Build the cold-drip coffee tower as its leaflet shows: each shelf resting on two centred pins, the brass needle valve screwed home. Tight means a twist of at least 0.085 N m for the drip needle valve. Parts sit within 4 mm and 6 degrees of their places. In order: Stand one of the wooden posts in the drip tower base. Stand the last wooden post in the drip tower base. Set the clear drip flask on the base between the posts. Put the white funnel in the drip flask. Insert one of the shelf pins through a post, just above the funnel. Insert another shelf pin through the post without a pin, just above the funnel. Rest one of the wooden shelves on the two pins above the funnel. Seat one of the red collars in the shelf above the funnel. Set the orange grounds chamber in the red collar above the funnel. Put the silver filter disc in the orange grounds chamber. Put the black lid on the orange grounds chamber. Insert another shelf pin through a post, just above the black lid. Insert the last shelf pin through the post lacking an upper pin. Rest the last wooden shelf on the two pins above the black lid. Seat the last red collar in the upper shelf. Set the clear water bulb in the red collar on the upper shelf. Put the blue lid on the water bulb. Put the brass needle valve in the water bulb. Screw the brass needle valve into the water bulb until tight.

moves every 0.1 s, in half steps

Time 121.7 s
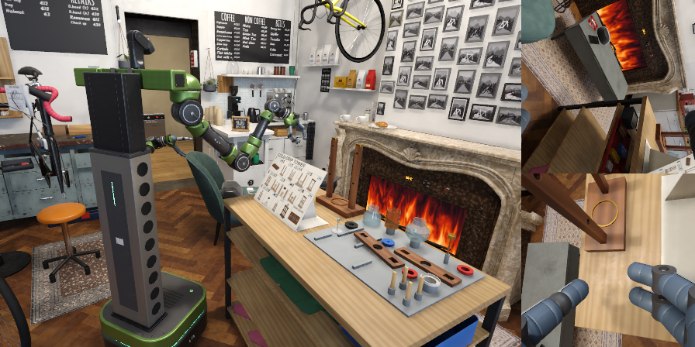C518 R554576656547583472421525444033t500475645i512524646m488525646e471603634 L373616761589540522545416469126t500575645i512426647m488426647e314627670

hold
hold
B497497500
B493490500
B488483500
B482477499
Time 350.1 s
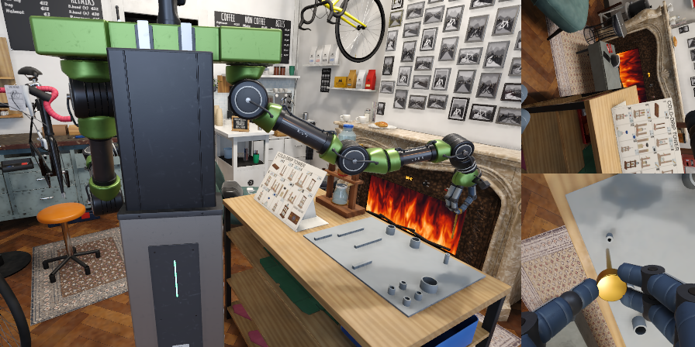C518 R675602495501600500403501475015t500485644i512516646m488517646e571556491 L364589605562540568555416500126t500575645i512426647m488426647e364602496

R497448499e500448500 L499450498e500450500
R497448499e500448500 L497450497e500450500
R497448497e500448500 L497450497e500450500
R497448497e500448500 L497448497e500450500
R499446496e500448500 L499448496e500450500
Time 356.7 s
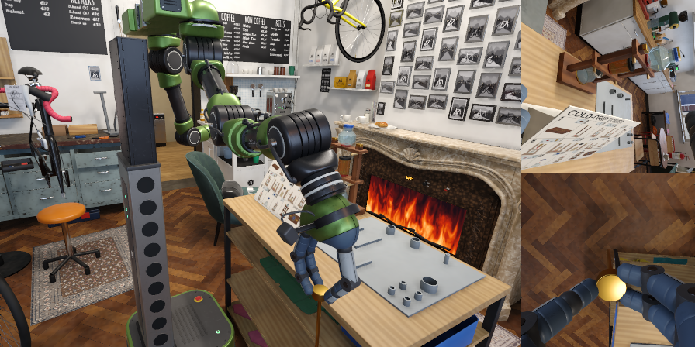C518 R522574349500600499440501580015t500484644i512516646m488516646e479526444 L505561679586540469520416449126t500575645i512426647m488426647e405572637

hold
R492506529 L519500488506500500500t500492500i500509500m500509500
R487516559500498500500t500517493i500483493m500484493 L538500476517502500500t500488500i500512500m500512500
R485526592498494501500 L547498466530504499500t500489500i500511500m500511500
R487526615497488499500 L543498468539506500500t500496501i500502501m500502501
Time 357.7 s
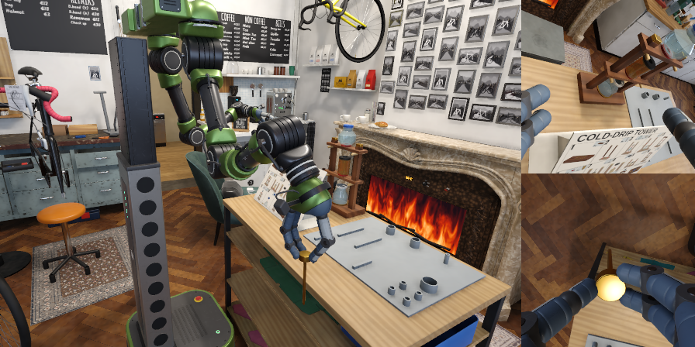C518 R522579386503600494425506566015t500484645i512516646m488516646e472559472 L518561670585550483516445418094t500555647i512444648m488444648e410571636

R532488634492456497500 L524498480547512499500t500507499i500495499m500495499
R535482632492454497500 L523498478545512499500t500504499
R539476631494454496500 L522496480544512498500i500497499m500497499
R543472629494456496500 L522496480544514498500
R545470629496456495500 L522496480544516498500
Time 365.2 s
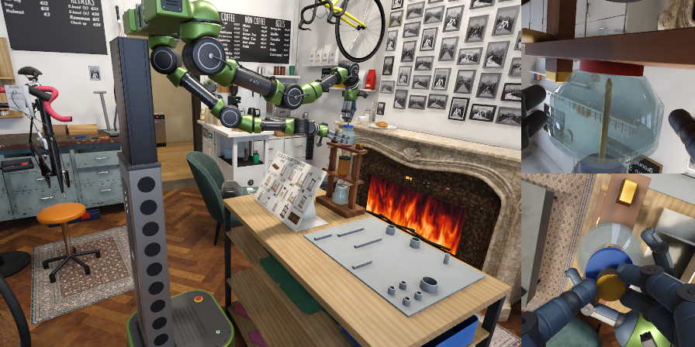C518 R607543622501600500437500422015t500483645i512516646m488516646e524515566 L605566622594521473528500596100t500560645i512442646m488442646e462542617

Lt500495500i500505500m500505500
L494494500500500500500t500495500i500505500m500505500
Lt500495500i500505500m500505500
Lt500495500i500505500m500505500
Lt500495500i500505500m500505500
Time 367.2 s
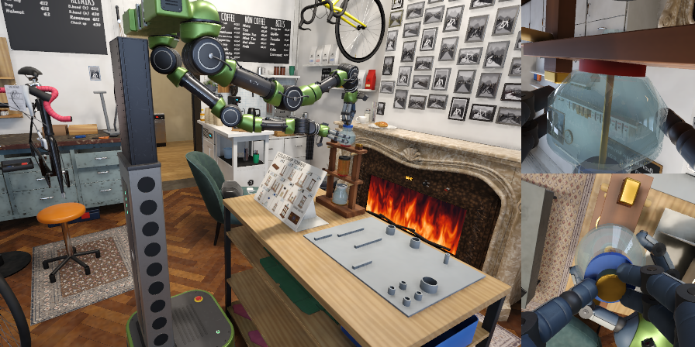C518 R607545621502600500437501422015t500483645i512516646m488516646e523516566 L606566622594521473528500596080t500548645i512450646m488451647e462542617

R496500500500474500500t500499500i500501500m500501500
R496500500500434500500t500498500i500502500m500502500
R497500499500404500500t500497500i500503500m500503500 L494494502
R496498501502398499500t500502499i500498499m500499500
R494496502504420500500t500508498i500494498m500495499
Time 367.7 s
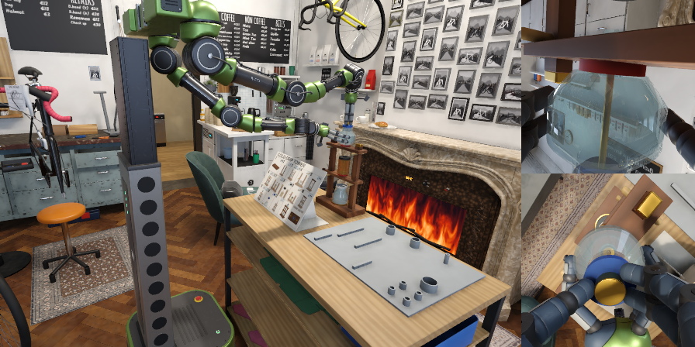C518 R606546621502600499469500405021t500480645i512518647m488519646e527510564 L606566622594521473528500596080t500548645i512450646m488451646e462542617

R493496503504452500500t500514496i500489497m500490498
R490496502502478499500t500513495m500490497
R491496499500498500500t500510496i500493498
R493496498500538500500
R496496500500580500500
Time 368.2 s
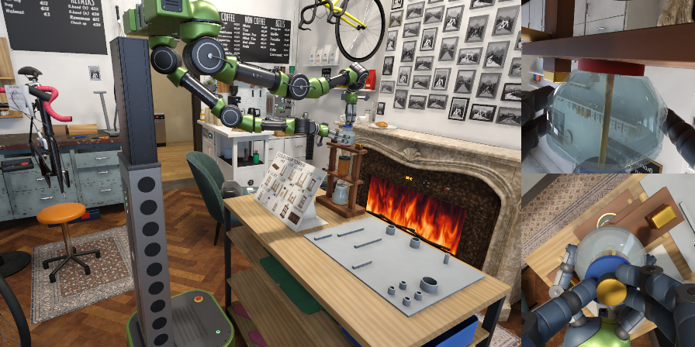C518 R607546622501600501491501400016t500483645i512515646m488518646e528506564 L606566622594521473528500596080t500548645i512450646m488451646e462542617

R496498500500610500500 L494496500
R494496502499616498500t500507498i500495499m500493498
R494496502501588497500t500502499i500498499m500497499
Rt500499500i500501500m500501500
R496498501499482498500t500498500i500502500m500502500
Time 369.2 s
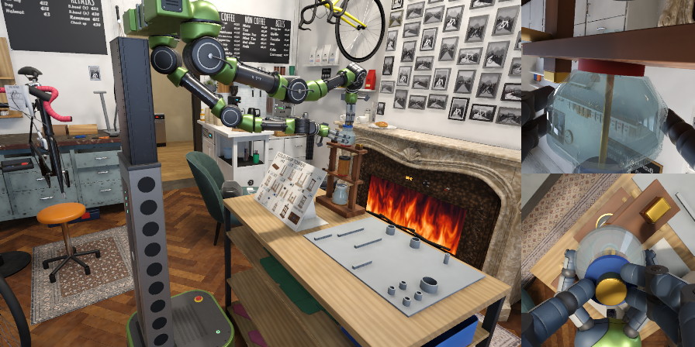C518 R607546622502600500488500401020t500481645i512518646m488519647e528507564 L606566622594521473528500596080t500548645i512450646m488452646e462542617

R492496501502476499500t500514494i500488496m500490496
R492496501502498499500t500510496i500492498m500491497
R493496498500538500500t500508497i500494498
R495496498500580500500
R496496500500610500500
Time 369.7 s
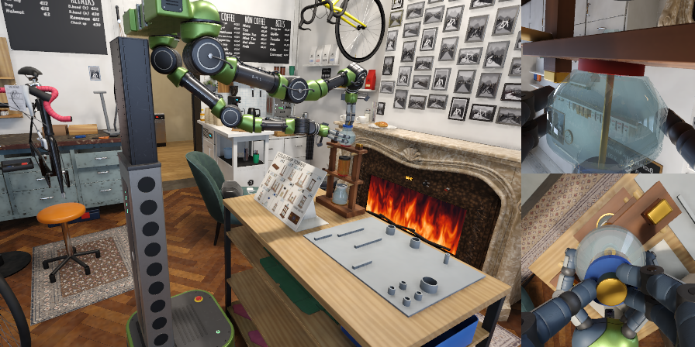C518 R607546622502600500478500402016t500483644i512515646m488519646e527510564 L606566622594521473528500596080t500548645i512450646m488451646e462542617

R496496501502616499500t500506498i500495499m500494498
R496494501501588497500t500502500i500498500m500498500
Rt500499500i500501500m500501500
R494496502499484498500t500498500i500502500m500502500
R494498500500428500500t500497500i500503500m500503500
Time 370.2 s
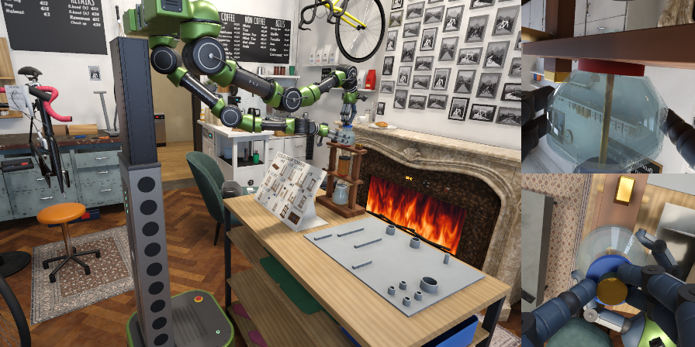C518 R607546622502600500433501426020t500482645i512517646m488521647e522517566 L606566622594521473528500596080t500548645i512450646m488452646e462542617

R493498498500392500500t500497500i500503500
R495498498500386500500t500501501i500501500m500496500
R494496500502412499500t500502500i500498500m500497499
R494494500503446501500t500508498i500493498m500493498
R492496501t500501500i500499500m500499500
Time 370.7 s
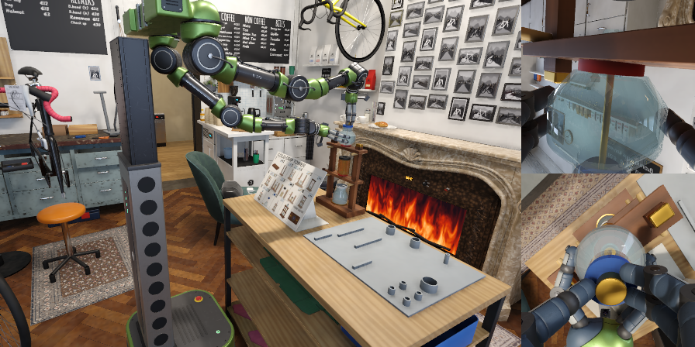C518 R607546622502600501495501400019t500482645i512517646m488519646e528505564 L606566622594521473528500596080t500548645i512450646m488452646e462542617

R492496501502498499500t500504499i500498499m500495499
R493496498500540500500t500508497i500495498m500492497
R495498498500580500500
R496496500500610500500t500509497i500494499m500491498
R496496501499616498500t500506498i500496499m500494498
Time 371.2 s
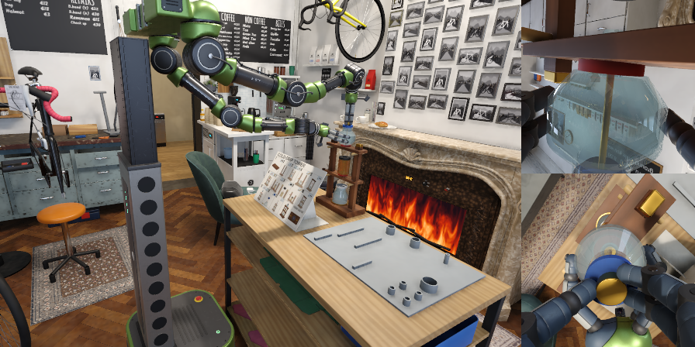C518 R607546622501600500461500408017t500483644i512516645m488519646e525513564 L606566622594521473528500596080t500548645i512450646m488451646e462542617

R496496501501588497500t500502500i500499500m500498500
Rt500499500i500501500m500501500
R494496500499484498500t500497500i500502500m500502500
R494496500497428499500t500496500i500504500m500503500
R495498498500392500500
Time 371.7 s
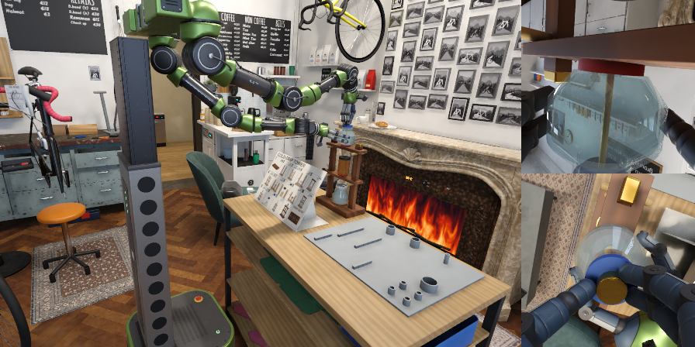C518 R606546622502600499443500418022t500481645i512518646m488521647e523516566 L606566622594521473528500596080t500548645i512450646m488452646e462542617

R495498498502384499500t500502501i500498501m500496500
R494496500504412500500t500503500i500498500m500497499
R492496501503446501500t500508497i500494498m500493498
Rt500501500i500499500m500499500
R492496501500498500500t500505498i500496499m500495499
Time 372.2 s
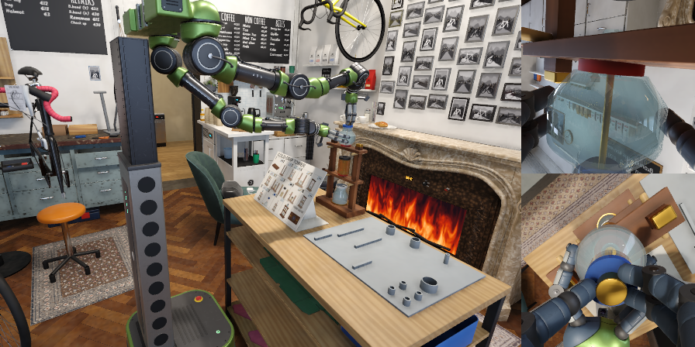C518 R607546622501600501497501400018t500483644i512517646m488519646e529504564 L606566622594521473528500596080t500548645i512450646m488452646e462542617

R493496498500540500500t500510497i500493498m500491497
R495496498500580500500t500509497m500491497
R496496500500610500500
R496496501499616498500t500506498i500496499m500494498
R496496501501588497500t500502500i500499500m500498500
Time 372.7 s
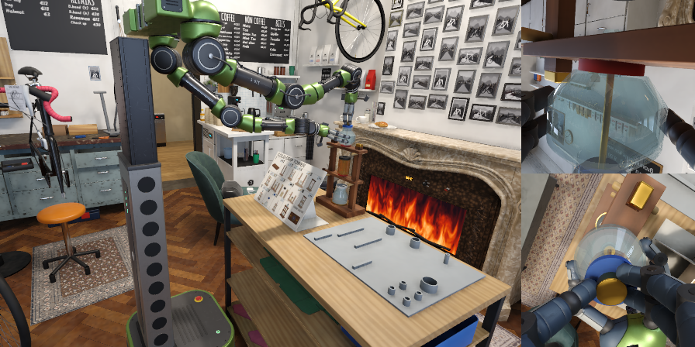C518 R607546621501600500446500416017t500483644i512515646m488519646e524515565 L606566622594521473528500596080t500548645i512450646m488452646e462542617

Rt500499500i500501500m500501500
R494496502499482498500t500498500i500502500m500502500
R494496500499428498500t500497500i500503500m500503500
R495498498500394500500t500497500i500503500m500503500
R495498498502386499500t500501501i500501501m500496500
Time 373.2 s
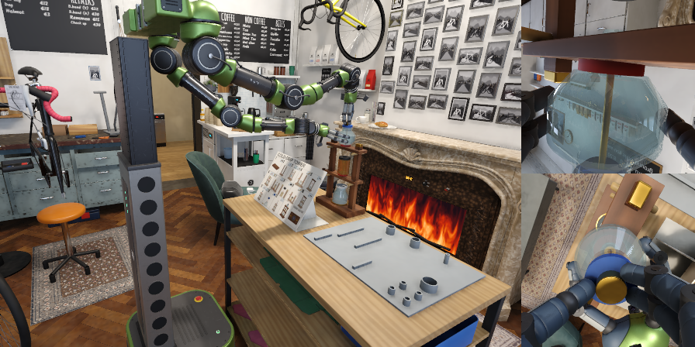C518 R606546622502600499450500413022t500481645i512519646m488522647e525514565 L606566622594521473528500596080t500548645i512450646m488452646e462542617

R494496500502412499500t500503500i500498500m500497500
R492496501502446499500t500509497i500493498m500492498
R492496501t500514494i500488496m500489496
R494496500500498500500t500511496i500491497m500490497
R493496498500538500500t500508497i500494498m500492497
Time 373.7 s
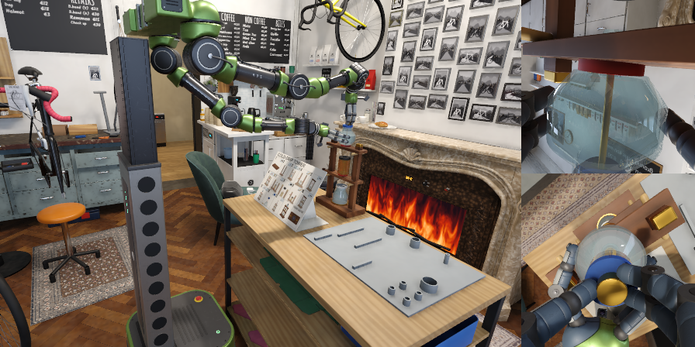C518 R607546622502600501497501400016t500484644i512515646m488519646e528504564 L606566622594521473528500596080t500548645i512450646m488451646e462542617

R495496498500580500500
R495496498500610500500
R496494501502614499500m500492498
R497494503501582497500t500509497i500494498m500491497
R495494504501544497500t500511496i500492498m500490497
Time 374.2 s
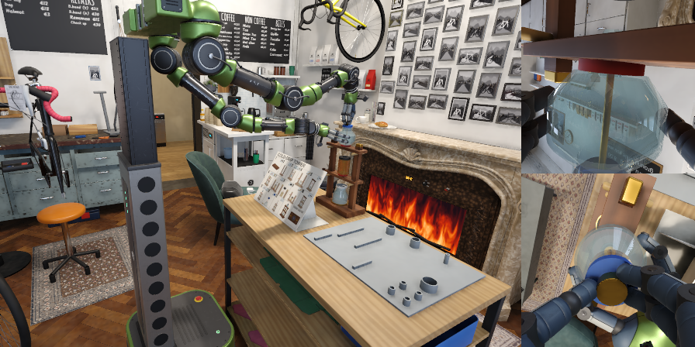C518 R607546622501600500436501423016t500484644i512515646m488519646e523516566 L606566622594521473528500596080t500548645i512451646m488452646e462542617

R496496501t500512495i500491497m500488496
R496496500t500509497i500493498m500490497
Rt500507498i500494498m500491497
hold
Rt500505498i500496499m500494498
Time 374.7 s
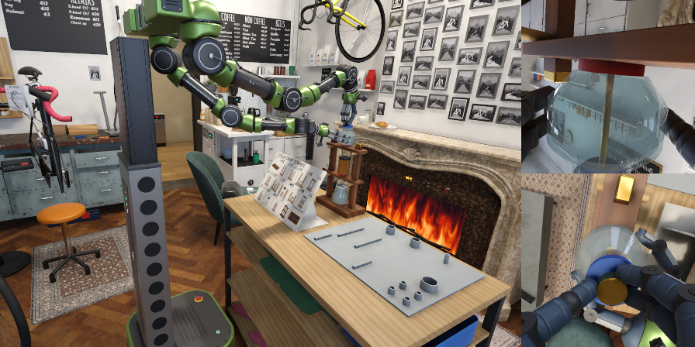C518 R607546622502600500431501428017t500483645i512516646m488519646e522517566 L606566622594521473528500596080t500548645i512451646m488452646e462542617

Rt500502500i500499500m500498500
Rt500499500i500501500m500501500
Rt500498500i500502500m500502500 L496496500
Rt500497499i500503499m500503499 L497496499
Rt500495500i500505500m500504500 L499496496
Rt500494500i500507500m500504500 L499496496
Rt500495501i500508501
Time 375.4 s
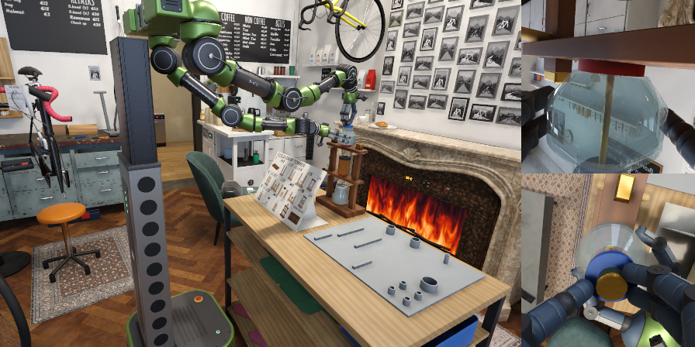C518 R607546622502600500431501428027t500478645i512521646m488524646e522517566 L606566621594521473528500596080t500548645i512451646m488452646e463541617

Rt500496501i500505500m500501500
Ri500501500
hold
hold
R493498498500458500500
R493498498500416500500
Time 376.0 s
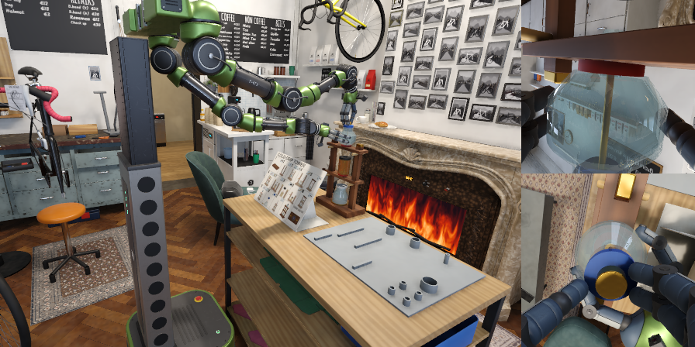C518 R606546622502600500435501424033t500474646i512525646m488525646e523517566 L606566621594521473528500596080t500548645i512451646m488452646e463541617

R494498496500386500500
R494498496502384499500t500504500i500497500m500496500
R497494497502412499500t500505500i500496500m500495500
R497492499503446501500t500505500i500496500
Rt500505500i500496500m500495500
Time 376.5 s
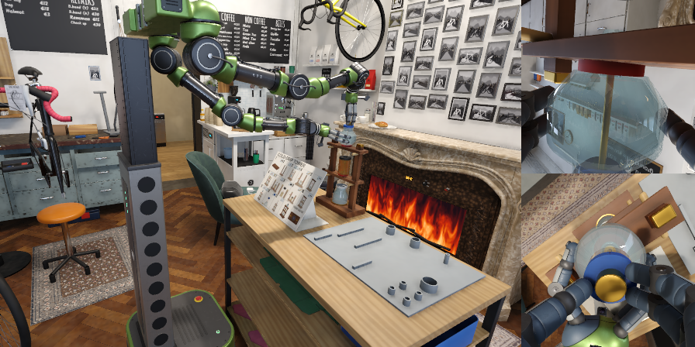C518 R607546621502600501500501400026t500479646i512522646m488521646e529503563 L607566621594521473528500596080t500548645i512451646m488452646e463541617

R494494500500498500500t500504500i500496500m500495500
R493498498500534500500i500496500
R496498500500568500500t500502499i500499500m500499499
R496498500500596500500t500506498i500498499m500496498
R496498500499614498500t500509496i500496498m500494497
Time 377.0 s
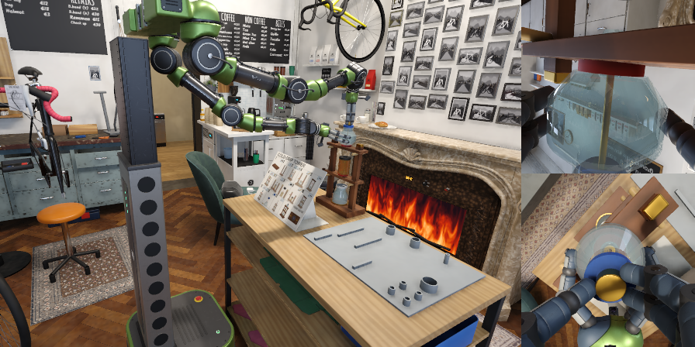C518 R607545621501600500471500404019t500482645i512518646m488518646e527510564 L606566621594521473528500596080t500548645i512450646m488451646e463541617

R496496501501604497500t500504498i500498499m500497499
R496496501501572497500t500499501i500500501m500500501
R494496502501514497500t500497501i500502501m500502501
R494498500499450498500t500496501i500503501m500503501
R493498498500404500500t500495500i500504500m500504500 L496496500
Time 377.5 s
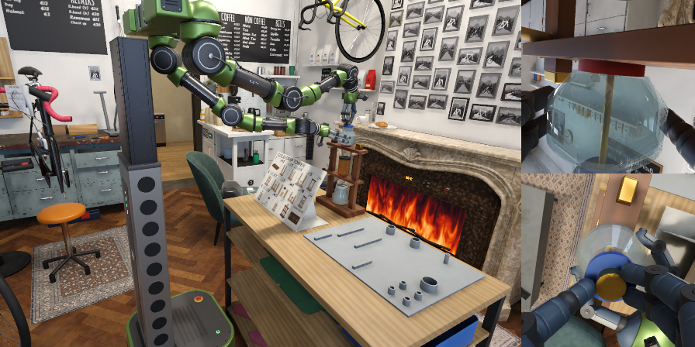C518 R607545622502600500439501420022t500480646i512519647m488519647e523516565 L606566622594521473528500596080t500548645i512451646m488452646e463541617

R495498498500380500500t500495500
R496496500502392499500t500503499i500498499m500497499
R494496500502426499500t500510497i500493498m500492498
R492496501503460501500t500505500i500495500m500495500
Rt500500501i500500501m500500501
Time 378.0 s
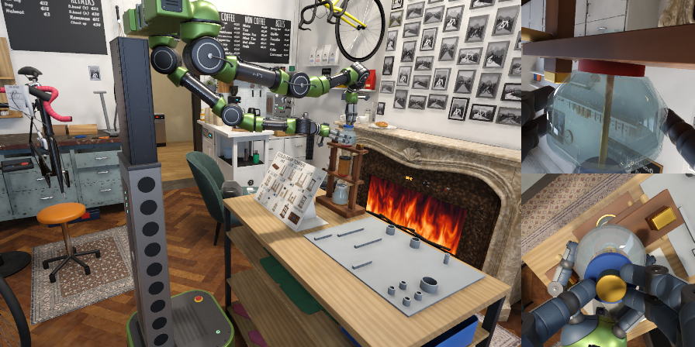C518 R607546621502600501500501400019t500482644i512518646m488518646e529502564 L607566621594521473528500596080t500548645i512451646m488452646e463541617

R493496498500516500500t500502499i500499500m500497499
R495498498500556500500t500508497i500495498m500493498
R495498498500590500500t500509496i500494497m500493497
R496498500500612500500t500510497i500493498m500492498
R496496501501612497500t500506498i500496499m500495498
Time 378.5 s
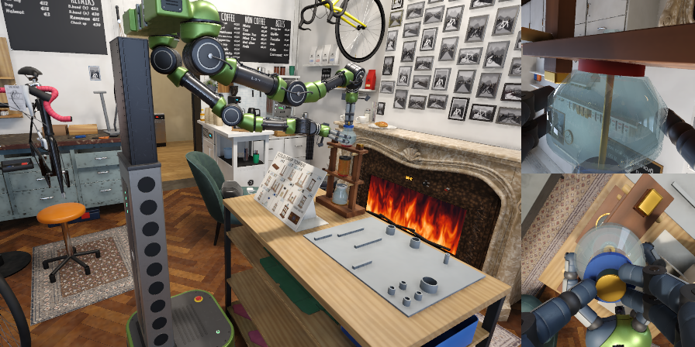C518 R607546621501600500461500408017t500483644i512517645m488517646e526512564 L607566621594521473528500596080t500548645i512450646m488451646e463541617

R496496501501584497500t500501500i500499500m500499500
R494496502501536497500t500498500i500502500m500501500
R494498502500470500500t500497500i500503500m500503500
R496498500498416501500t500496500i500504500m500504500
R495498498500384500500
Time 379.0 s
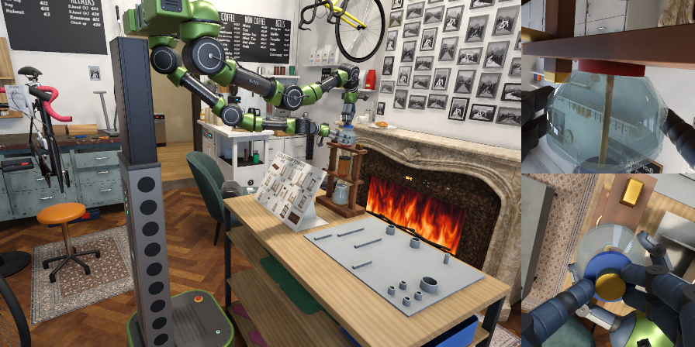C518 R607546621501600499448500414023t500480645i512520646m488520646e524514565 L606566622594521473528500596080t500548645i512451646m488452646e463541617

R495496498502384499500t500503501i500497501m500497500
R494496500504414499500t500504499i500497500m500496499
R492494501504450499500t500500501i500500501m500499500
Rt500501500i500499500m500499500
R491496499500504500500t500505499i500496499m500496499
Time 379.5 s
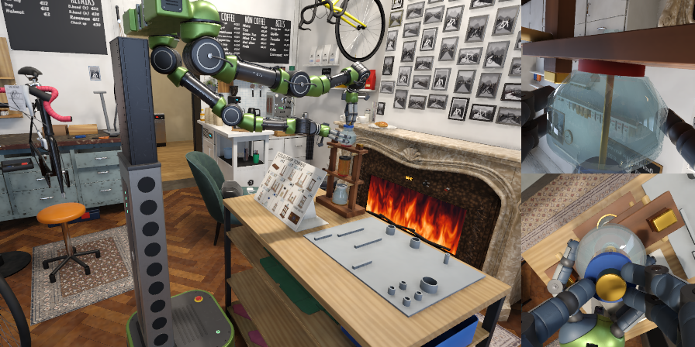C518 R607545621502600501503501400022t500480645i512519647m488519646e529502563 L607566621594521473528500596080t500548645i512451646m488452646e463541617

R495498498500544500500t500509497i500493498m500493498
R496498500500580500500t500506498i500495499m500495499
R496498500500608500500t500506497i500495498m500495498
R496498501500618500500t500506498i500496499m500496499
R496498501500594500500t500502499i500498499m500498499
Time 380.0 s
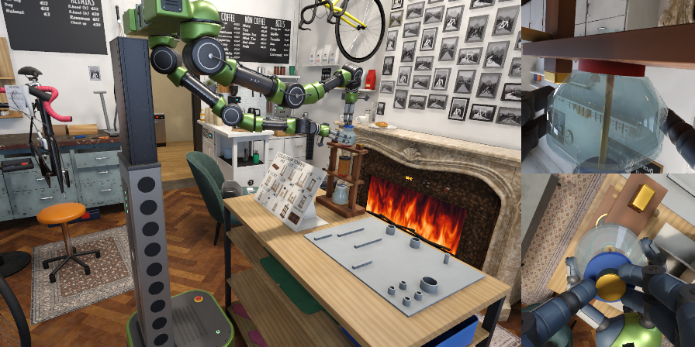C518 R607545621501600500449500414017t500483644i512517646m488517646e524514565 L607566621594521473528500596080t500548645i512450646m488451646e463541617

R497496503501554497500t500499500i500501500m500501500
R496498501499488498500t500498500i500502500m500502500
R494498500499430498500t500497500i500504500m500503500
R493498498500390500500t500497500i500504500m500504500
R495496498502378499500t500502501i500497501m500498501
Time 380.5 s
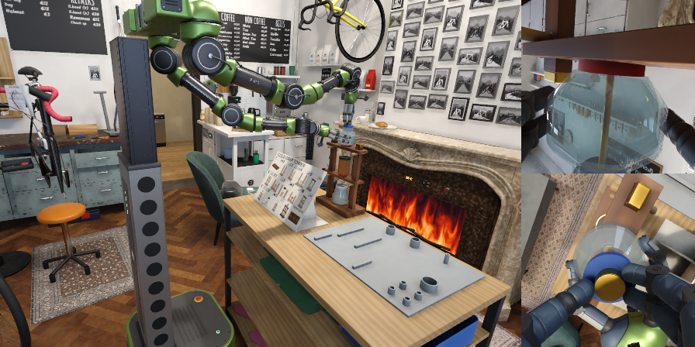C518 R607546621502600499459500409024t500479645i512520646m488520646e525513565 L606566621594521473528500596080t500548645i512451646m488452646e463541617

R494494500503404501500t500503499i500496499m500497499
R494494500504440500500t500501500i500498500m500499500
R492496501503472501500t500502499i500498499m500498499
R491496499502494499500t500507498i500494498m500494498
R493498498500532500500t500513496i500489497m500489497
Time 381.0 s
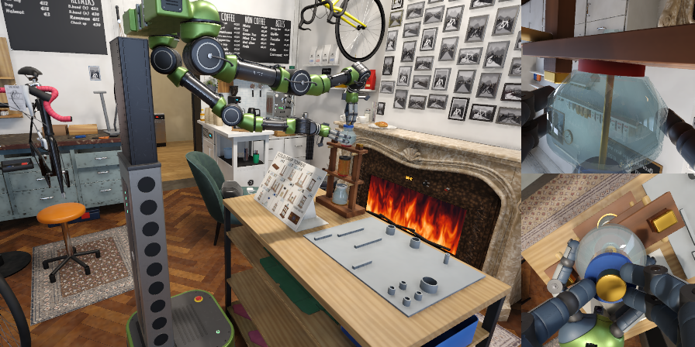C518 R607545622501600501503501400020t500481645i512518646m488519646e530501563 L607566621594521473528500596080t500548645i512451646m488452646e463541617

R495498498500570500500t500513495i500489496
R495498498500602500500m500489497
R496498500500618500500i500491497m500490497
R494496502499602498500t500506498i500496499m500495499
R497496503499568498500t500499500i500501500m500501500
